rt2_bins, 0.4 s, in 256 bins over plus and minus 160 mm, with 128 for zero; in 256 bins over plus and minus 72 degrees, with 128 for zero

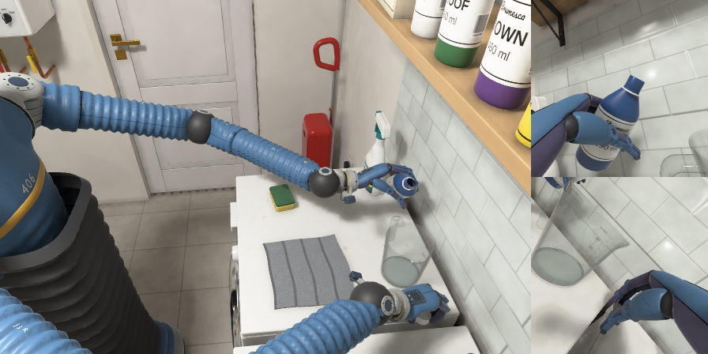R 1010 -263 40, 34 9 -93, 91 21 36, 29, tips 15 19 146, 23 59 143, 6 65 143, -10 57 138. L 1061 25 152, 79 -33 -52, -62 -41 -67, 37, tips 15 -14 146, 22 -67 140, 6 -66 142, -11 -73 138. Camera 628 -722 899, 4 76 -65, 100 -8 -3

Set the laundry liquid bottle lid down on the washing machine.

0 105 147 131 128 140 105 226 129 132 127 127 124 127 128 126 127 128 128 128 98 141 114 101 132 136 206 128 128 128 128 128 128 128 128 128 128 128 128
